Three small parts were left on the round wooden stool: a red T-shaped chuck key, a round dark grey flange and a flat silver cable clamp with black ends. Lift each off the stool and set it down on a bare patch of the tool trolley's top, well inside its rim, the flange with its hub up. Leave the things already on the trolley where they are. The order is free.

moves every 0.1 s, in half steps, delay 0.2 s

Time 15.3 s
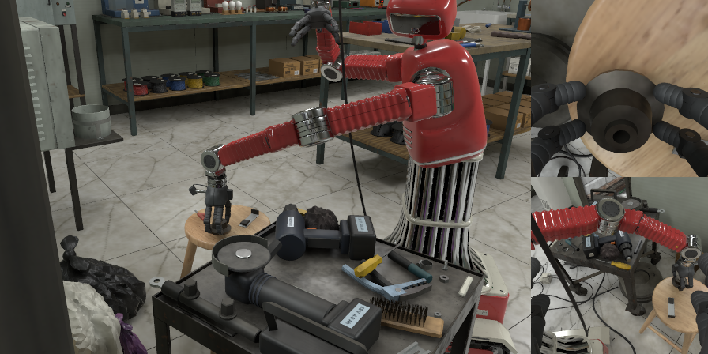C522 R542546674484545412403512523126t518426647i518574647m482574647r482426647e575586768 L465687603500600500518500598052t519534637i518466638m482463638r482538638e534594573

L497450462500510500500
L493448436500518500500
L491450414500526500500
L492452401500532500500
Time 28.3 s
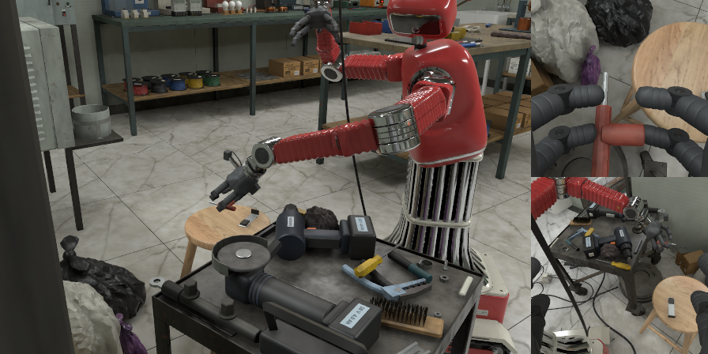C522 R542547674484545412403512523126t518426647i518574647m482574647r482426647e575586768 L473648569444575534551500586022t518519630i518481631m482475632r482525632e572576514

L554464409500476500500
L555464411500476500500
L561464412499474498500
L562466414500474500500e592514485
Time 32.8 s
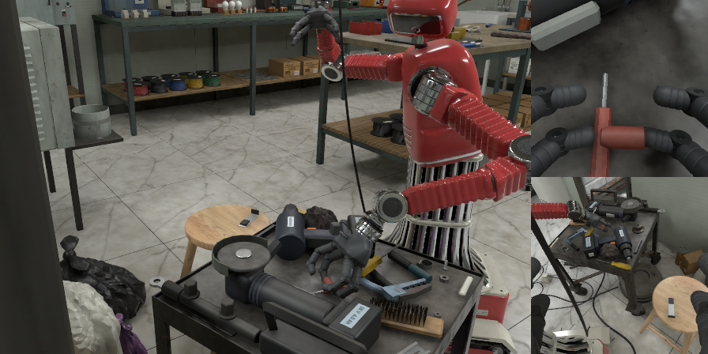C522 R542546674484545412403512523126t518426647i518574647m482574647r482426647e575586768 L534661487438575478466500594049t518533632i518467632m482474629r482526629e649594509

Lm500507498r500494499
Lm500506499r500495500
Lm500505500r500496500
Lm500503500r500498500
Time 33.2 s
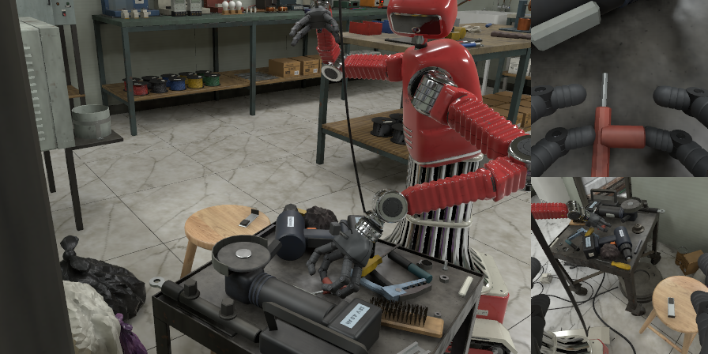C522 R542546674484545412403512523126t518426647i518574647m482574647r482426647e575586768 L534661487438575478466500594049t518532632i518467632m482474630r482527630e649594509

Lm500502500r500498500
Lm500501500r500499500
Lm500499500r500501500
Lm500498500r500501500
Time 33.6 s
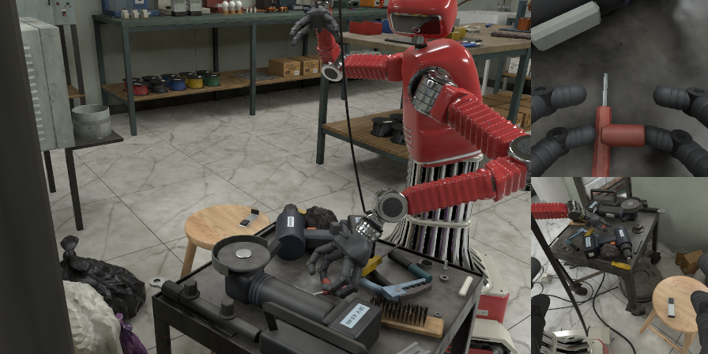C522 R542546674484545412403512523126t518426647i518574647m482574647r482426647e575586768 L534661487438575478466500594049t518532632i518467632m482473631r482527631e649594509

Lm500497500r500502500
Lm500497500r500503500
Lm500496501r500504501
hold
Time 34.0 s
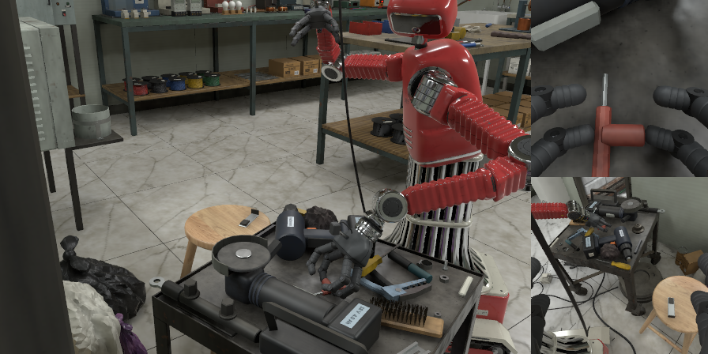C522 R542546674484545412403512523126t518426647i518574647m482574647r482426647e575586768 L534661487438575478466500594049t518532632i518467632m482472631r482529631e649594509

Lm500497501
hold
Lr500501500
hold
L502494499
L502476499
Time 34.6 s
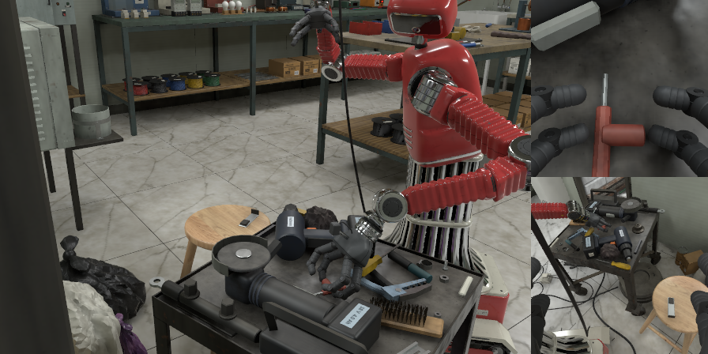C522 R542546674484545412403512523126t518426647i518574647m482574647r482426647e575586768 L534661487438575478466500594049t518532632i518467632m482467632r482533632e649594509

L503452501
L501424502e512482500
Re495506496 L500402500e513478501
L497386502500506500500e512472500
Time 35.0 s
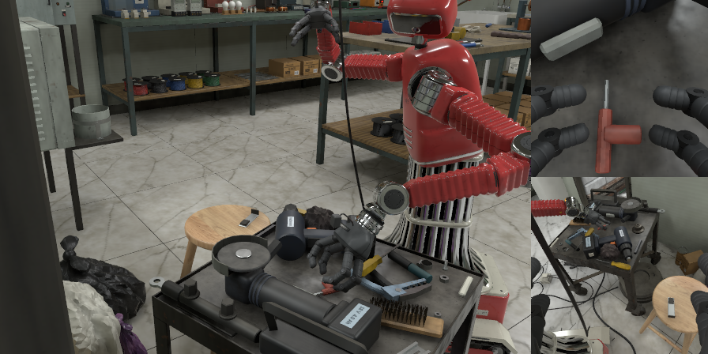C522 R542546674484545412403512523126t518426647i518574647m482574647r482426647e575586768 L534655487438575478466500594049t518532632i518467632m482467632r482533632e650592509

L495388510499510498500e501476497
L484394527499512498500e486478492
L470412550499514498500t500502502i500498502m500498502r500502502e471484488
L454446574501516497500i500497504m500497504r500503504
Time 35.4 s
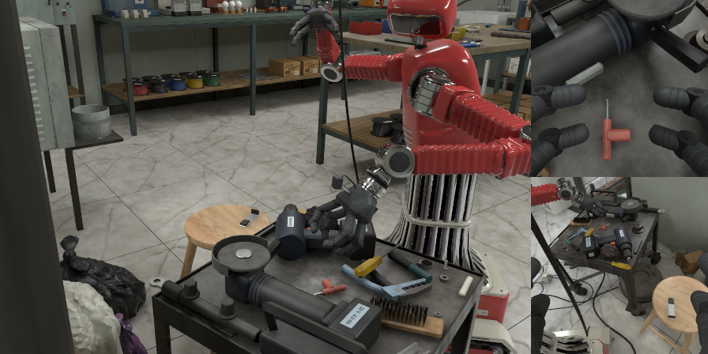C522 R542546674484545412403512523126t518426647i518574647m482574647r482426647e574586768 L533632488438576480471501596049t518532632i518467632m482467632r482533632e652587509

L445476589502516499500i500498502m500499502r500501502
L444504594502516499500t500504505i500496505m500496505r500503505
L444518594500516500500t500502503i500500501m500500501r500500501e431494484
L443524597499516498500t500505505i500497505m500496505r500504505e422496485
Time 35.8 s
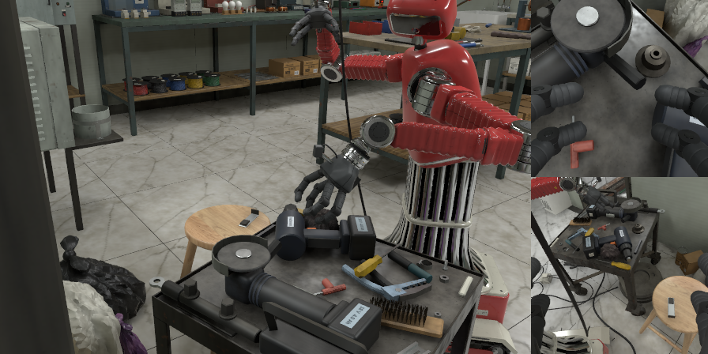C522 R542546674484545412403512523126t518426647i518574647m482574647r482426647e574586768 L525622502437577487480501598053t518534634i518465635m482465635r482536635e644583505

L442524596500516500500t500502502i500500501m500500501r500501500e417494488
L446524598502516499500t500502503i500496505m500497505r500504505
L448524598502516499500t500500501i500500501m500500501r500500501
L453522598499516498500t500503504i500497505m500497505r500503505
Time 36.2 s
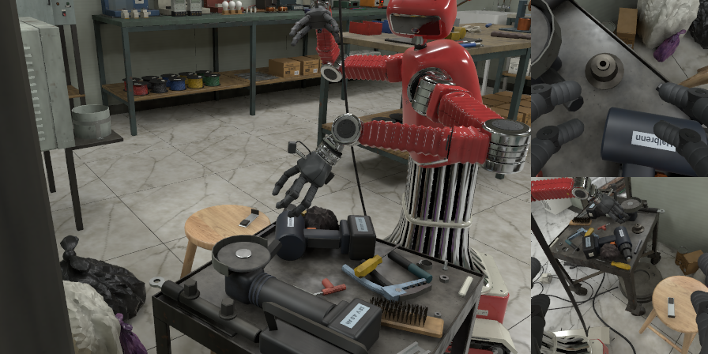C522 R542546674484545412403512523126t518426647i518574647m482574647r482426647e574586768 L511628525437577495493501600060t518539640i518462639m482462639r482538639e628581502

L457524600499516498500t500501500i500500501m500500501r500500501
L461524603500516500500t500504504i500496505m500496505r500504505
L462524604502516499500t500501501i500500501m500500501r500500501
L465524607502516499500t500504505i500496504m500496504r500504504
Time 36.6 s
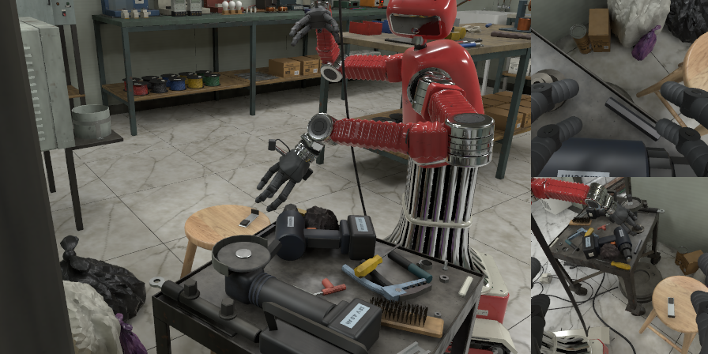C522 R542546674484545412403512523126t518426647i518574647m482574647r482426647e574586768 L501634546438578502505501600065t518540642i518459642m482459642r482541642e609578502

L470524606501516497500t500500501i500500501m500500501r500500501
L475522608499516498500t500503502i500496502m500496502r500504502e407490532
L480522607500516500500t500501501i500499501m500499501r500501501e410490540
L483520608500516500500t500505501i500495501m500495501r500504501
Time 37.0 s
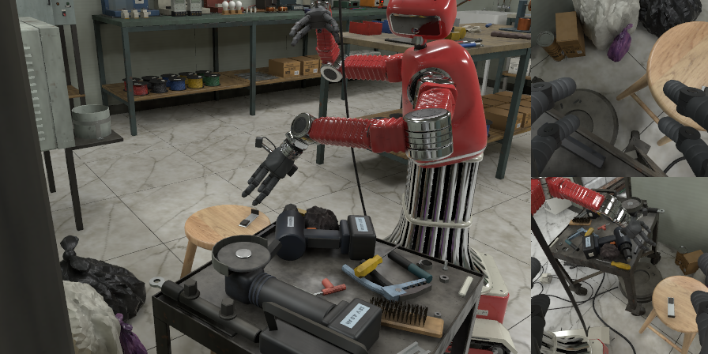C522 R542546674484545412403512523126t518426647i518574647m482574647r482426647e574586768 L494639567439579508515501599072t518544646i518456645m482456646r482544646e589577507

L487526612502516499500t500501500i500500501m500500501r500500501
L488524609502516499500t500503500i500497500m500497500r500503500
L489522611502516499500i500499500m500499500r500501500e419502563
L490524612499516498500t500505500i500495500m500495500r500505500
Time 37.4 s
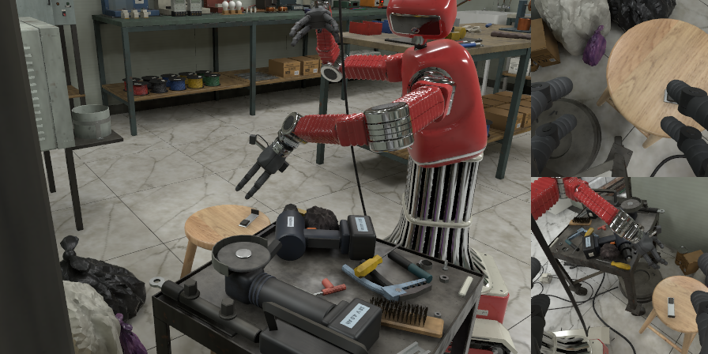C522 R542546674484545412403512523126t518426647i518574647m482574647r482426647e574586768 L490645593442580516527501596077t518547646i518453647m482453647r482547647e570576516

L491528610499516498500t500508500i500492500m500492500r500508500
L492540600502514499500t500510500i500490500m500489500r500511500
L493554594502512499500t500511500i500489500m500489500r500511500
L496572573500508500500e456540565
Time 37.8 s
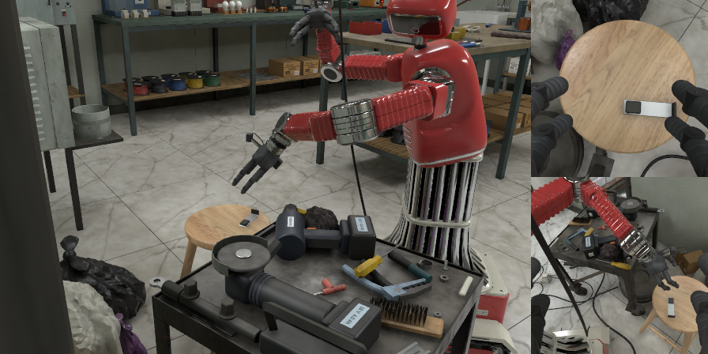C522 R542546674484545412403512523126t518426647i518574647m482574647r482426647e574586768 L487652616445581522538501592089t518553647i518448647m482448647r482552647e553577530

L499582550e469546552
L500572523e485542533
L501552506
L500524500
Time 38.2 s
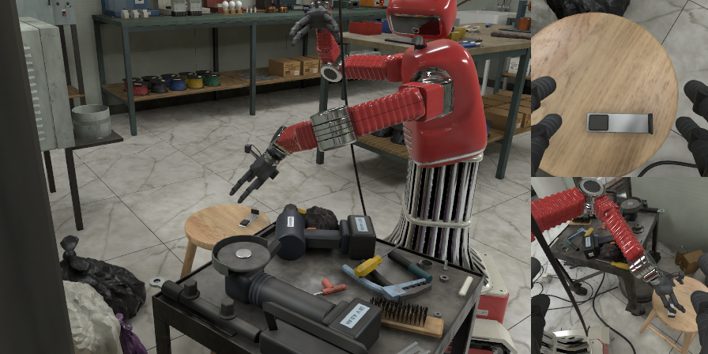C522 R542546674484545412403512523126t518426647i518574647m482574647r482426647e574586768 L486665630447581525543500591107t518562647i518439647m482439647r482561647e543585544

hold
hold
hold
hold
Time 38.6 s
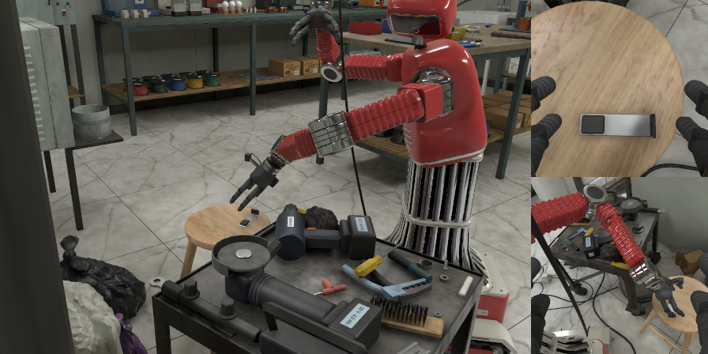C522 R542546674484545412403512523126t518426647i518574647m482574647r482426647e574586768 L486673631446581525543500591107t518562647i518439647m482439647r482561647e543590546

hold
L501512497
L502528496
L503546498
L502552499
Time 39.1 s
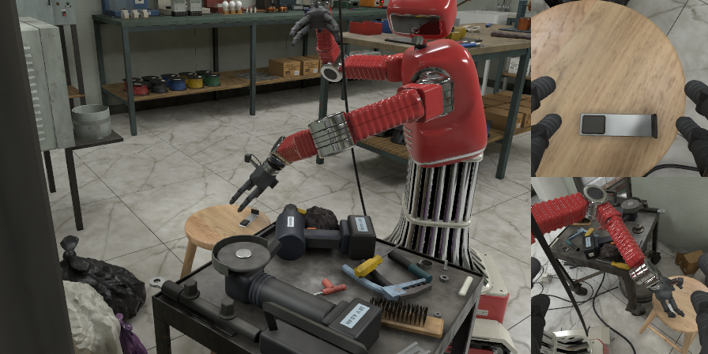C522 R542546674484545412403512523126t518426647i518574647m482574647r482426647e574586768 L486675630446581525542501591107t518562647i518439647m482439647r482561647e543590546

L502546499
L500532500
L500520500
L502516499
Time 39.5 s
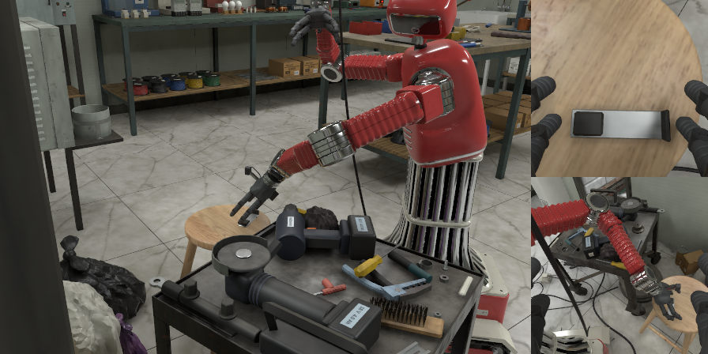C522 R542546674484545412403512523126t518426647i518574647m482574647r482426647e574586768 L486685630446581525542500591107t518562647i518439647m482439647r482561647e543597548

hold
hold
L502498499502500499500t500497500i500501500r500499500
Lt500493500i500505500m500504500r500496500
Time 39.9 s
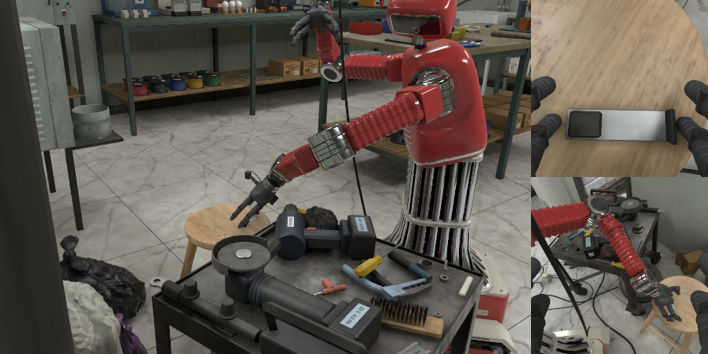C522 R542546674484545412403512523126t518426647i518574647m482574647r482426647e574586768 L486688630446581525543500590107t518562647i518439647m482439647r482561647e544599549

Lt500490500i500508500m500508500r500492500
Lt500489500i500510500m500511500r500490500
L501498502i500509500m500512500r500490500
Li500504500m500505500r500496500
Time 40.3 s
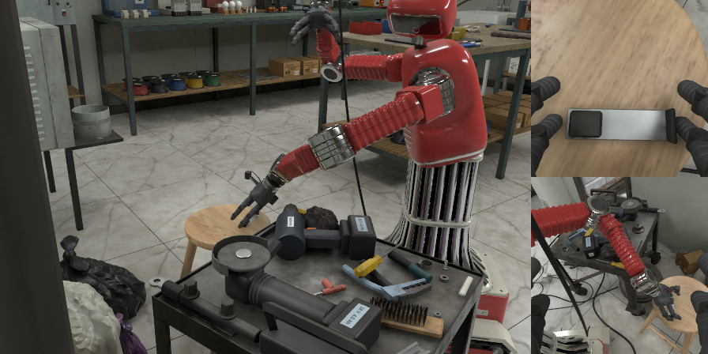C522 R542546674484545412403512523126t518426647i518574647m482574647r482426647e574586768 L486688630447581525543500590094t518554647i518444647m482441647r482557647e544599549

Lt500504500i500501500m500502500r500499500
Lt500500501i500512500m500514501r500486500
Lt500486500i500530496m500533498r500468497
Lt500470497i500547489m500551491r500450490
Li500537490
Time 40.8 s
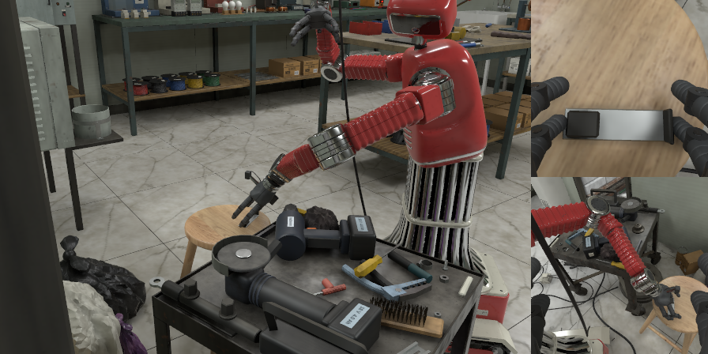C522 R542546674484545412403512523126t518426647i518574647m482574647r482426647e574586768 L486688630447581525543500590084t518551647i518451647m482445646r482553647e544599549

Lt500490498i500514497m500543494r500459493
Lt500522501i500463507m500506500r500496500
Lm500508500
Lt500519501m500509500r500495500
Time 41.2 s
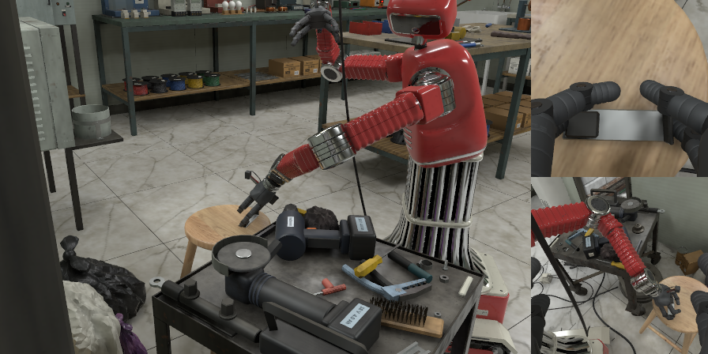C522 R542546674484545412403512523126t518426647i518574647m482574647r482426647e574586768 L486688630447581525543500590014t518523644i518493638m482447646r482551647e544599549

Lm500511500r500493500
Lm500512501r500492501
L502490499i500498500m500513501r500491500
L502478499m500514501r500489500e496484498
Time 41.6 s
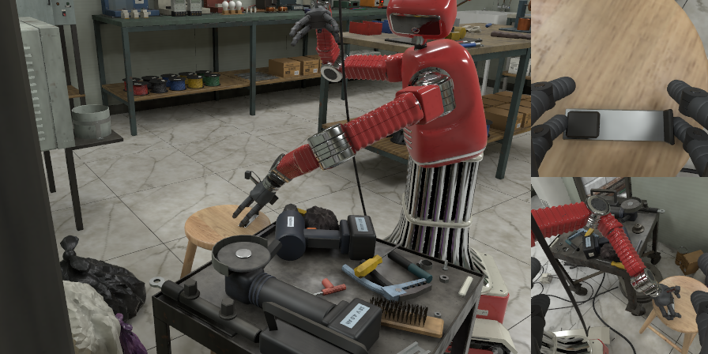C522 R542546674484545412403512523126t518426647i518574647m482574647r482426647e574586768 L486688630447581525543500590077t518547646i518454647m482446646r482553646e544599549

L500462500m500514501r500488500
L500454500m500514500r500486500
L500468500m500515500r500485500
Lm500516500r500484500
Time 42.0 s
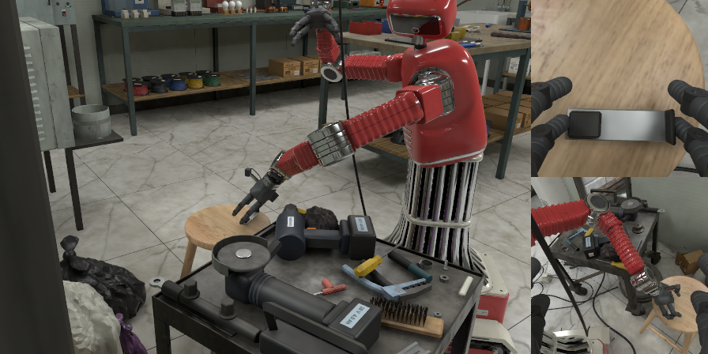C522 R542546674484545412403512523126t518426647i518574647m482574647r482426647e574586768 L486685630447581525543500590079t518548646i518452647m482448646r482554646e543596548

L500496500m500517500r500483500
Lm500518500r500482500
Lr500481500
Lm500519500r500480500
L500486496m500520500r500479500
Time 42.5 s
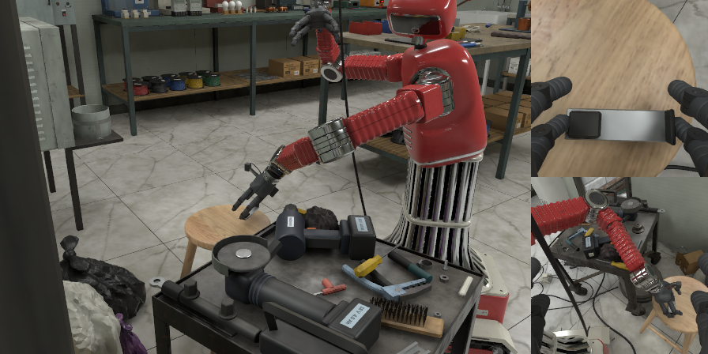C522 R542546674484545412403512523126t518426647i518574647m482574647r482426647e574586768 L486681630447581525543500590079t518548646i518452647m482448646r482554646e543594547

L500468488m500521500r500478500
L493452467500502500500m500522499r500477499
L488444436m500523499r500476499
L484444414500504500500m500524499e536450437
L482448403498504501500m500525499r500475499e542452436
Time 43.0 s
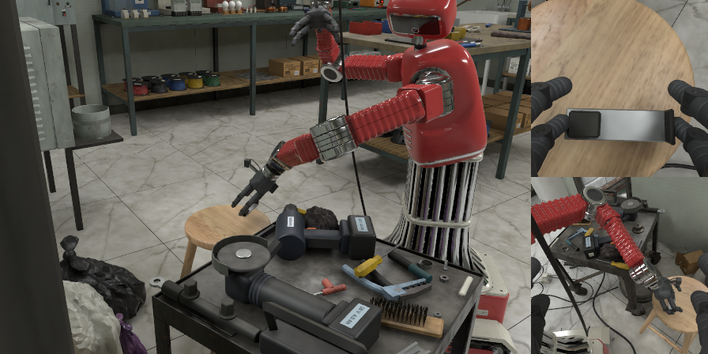C522 R542546674484545412403512523126t518426647i518574647m482574647r482426647e574586768 L486676627447581526543500590079t518548646i518452647m482447646r482553646e545591544

L480450397500506500500m500525498r500474499e548452437
L483456397500506500500m500526498r500473499
L481452394500506500500m500527498r500472498
L483452395500506500500m500528498r500471498
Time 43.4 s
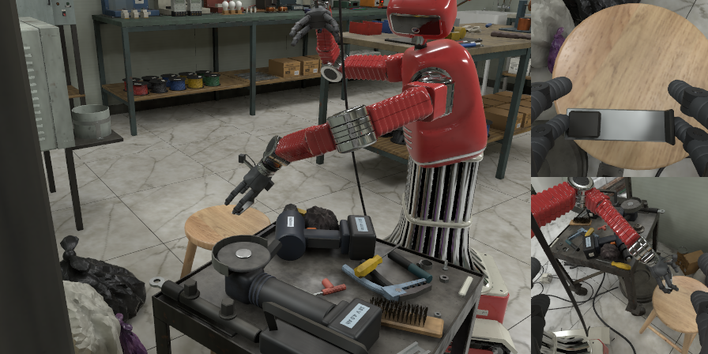C522 R542546674484545412403512523126t518426647i518574647m482574647r482426647e574586768 L482665607448581527546500589079t518548646i518452647m482447646r482553646e554581530

L486452395r500470498
L493452395500504500500m500529497
L503452396498506501500m500530497r500469498
L511450397498506501500m500531497r500468497
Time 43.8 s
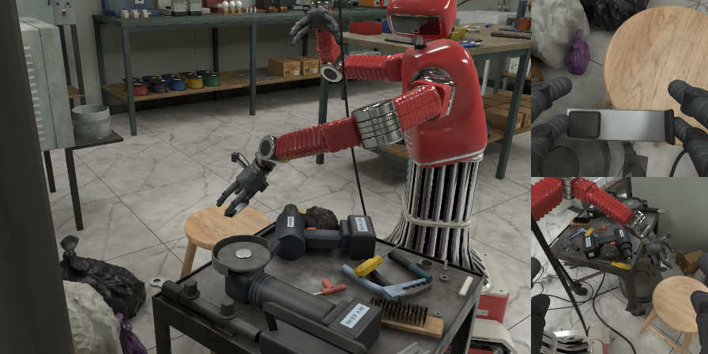C522 R542546674484545412403512523126t518426647i518574647m482574647r482426647e574586768 L478657588448581529549500587079t518548646i518452647m482448646r482553646e566575519

L521452397499506498500m500532496r500467497
L530450396499506498500r500466497
L538450403500506500500m500533496
L544450404500506500500m500534496r500465496
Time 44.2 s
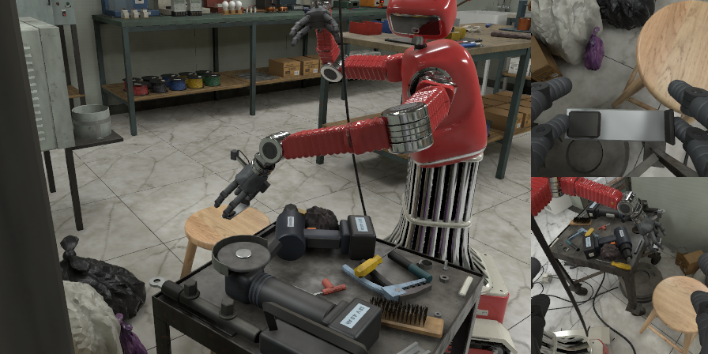C522 R542546674484545412403512523126t518426647i518574647m482574647r482426647e574586768 L480646563450581531552500585079t518548646i518452647m482448646r482553646e580575510

L551454409500506500500m500535496r500464496
L560454411498506501500m500535495r500463496
L566456416498506501500m500536495r500462495e579524486
L569456419499506498500m500537495e577528492
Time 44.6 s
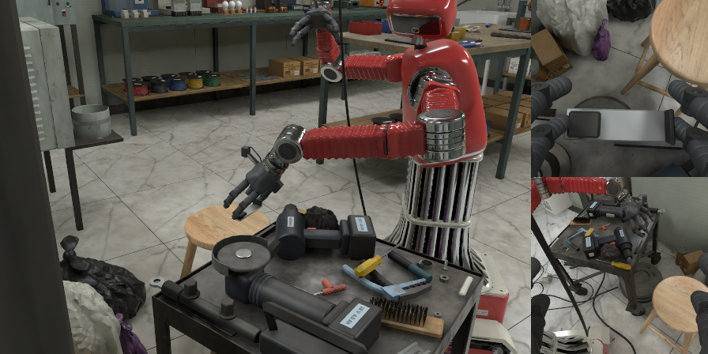C522 R542546674484545412403512523126t518426647i518574647m482574647r482426647e574586768 L488638545451581533556500583079t518548646i518452647m482448646r482553646e597577504

L570456423499506498500r500461495e571526496
L574454423500506500500m500538494r500460495e566526499
L578460421m500539494r500459494
L573470421499504498500
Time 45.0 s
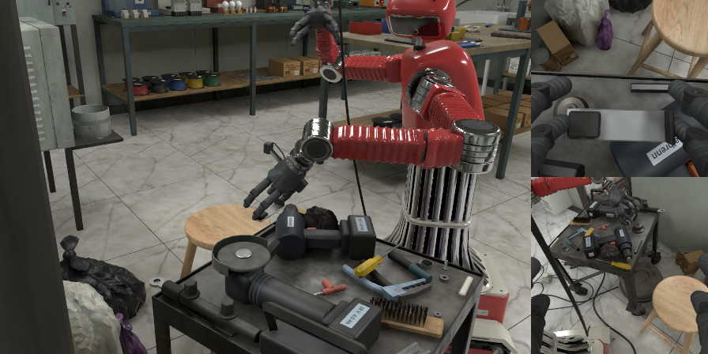C522 R542547674484545412403512523126t518426647i518574647m482574647r482426647e574586768 L501629527452581535559500581079t518548646i518452647m482448646r482553646e614582502

L571492425499506498500m500540494r500458494
L569526429499506498500r500457494e542522507
L550566445500504500500m500541493r500457493
L528594469500504500500r500456493
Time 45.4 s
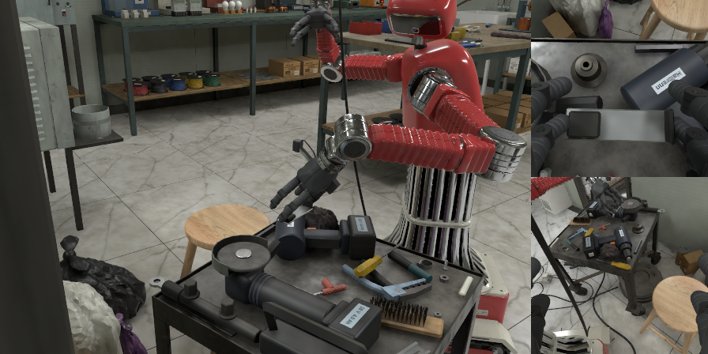C522 R542546674484545412403512523126t518426647i518574647m482574647r482426647e574586768 L519622509454581537563501578079t518548646i518452647m482448646r482552646e626586502

L513604487m500542493e504512502
L505606497e497516502
L502592499m500543493e491514501
L502568499e491512501
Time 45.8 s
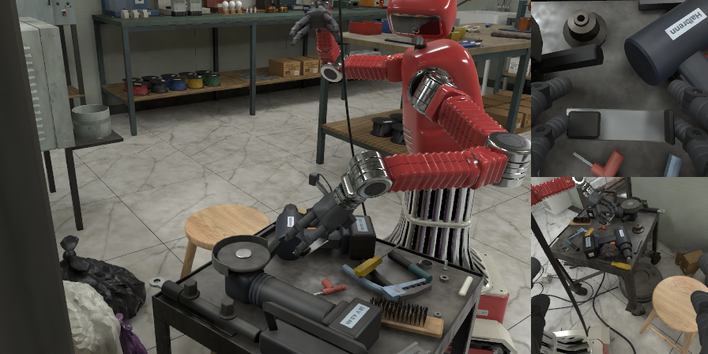C522 R542546674484545412403512523126t518426647i518574647m482574647r482426647e574586768 L526640501455581539565500576079t518548646i518452647m482448646r482552646e631590504

L502546499m500544493
L502528499
L500514500
hold
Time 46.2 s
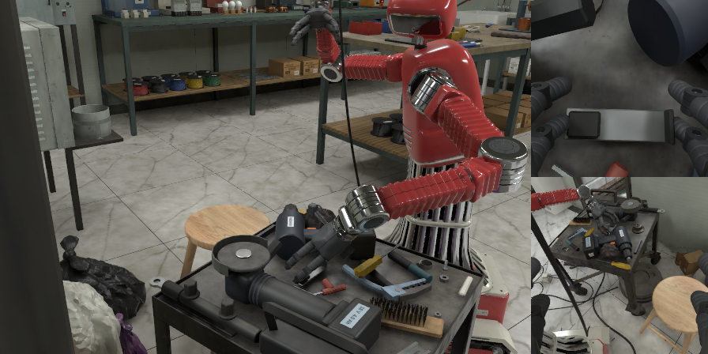C522 R542546674484545412403512523126t518426647i518574647m482574647r482426647e574586768 L527657501455581538565500576079t518548646i518452647m482448646r482552646e630593504

hold
L503498501
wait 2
Lt500504501i500496500m500541495r500459495
Lt500507500i500492500m500538496r500462496
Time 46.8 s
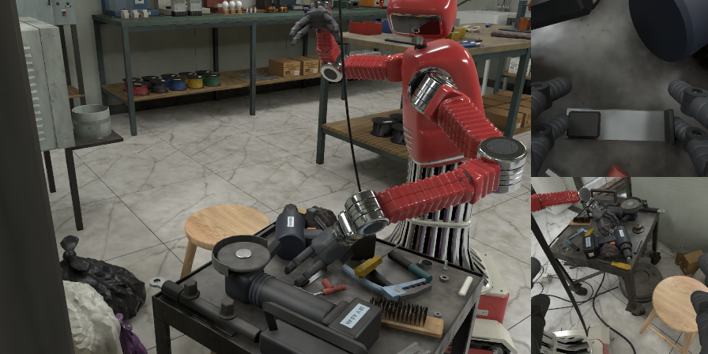C522 R542546674484545412403512523126t518426647i518574647m482574647r482426647e574586768 L527659501455581538565501576079t518548646i518452647m482448646r482552646e629593504

Lt500510500i500489500m500534499r500466499
Lt500511500i500489500m500530501r500470501
Lm500528501r500472501
Lm500526501r500474501
Lm500525501r500476501
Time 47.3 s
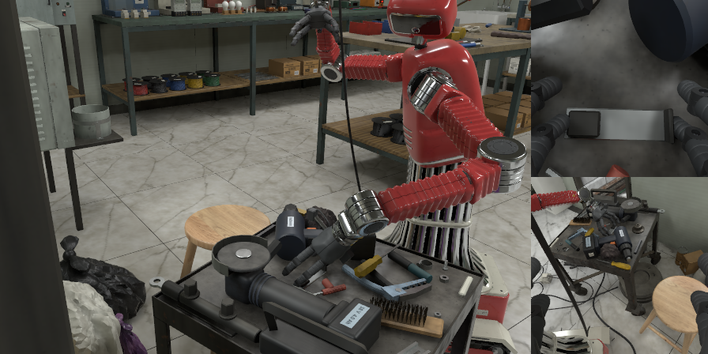C522 R542546674484545412403512523126t518426647i518574647m482574647r482426647e574586768 L527659501455581538565501576099t518558647i518442647m482447647r482552647e629593504

Lm500523501r500478501
Lm500521501r500479501
Lm500519501r500481501
Lm500517500r500483500
Lm500516500r500485500
Lm500514500r500487500
Lm500512500r500488500
Lm500510500r500490500
Lm500509500r500492500
Lm500507501r500494500
Lm500505501r500495500
Lm500504501r500497500
Lm500502500r500499500
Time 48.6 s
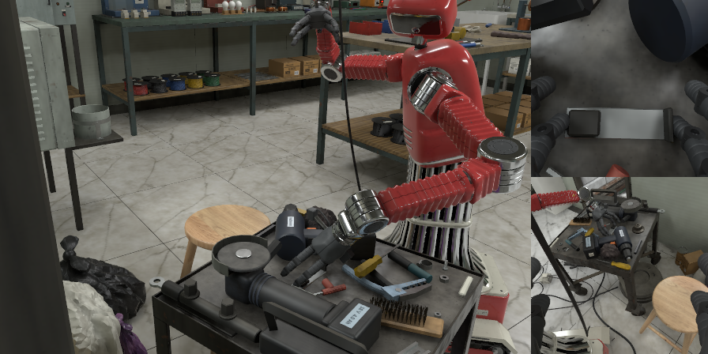C522 R542546674484545412403512523126t518426647i518574647m482574647r482426647e574586768 L527659501455581538565501576107t518562647i518439647m482446648r482554648e629593504

Lm500501500r500500499
Lm500500499r500501500
Lm500498500r500503500
Lm500497500r500504500
Lm500496500r500505500
Lm500496499r500505499
Lm500496499r500505499
Lr500505499
Lr500504499
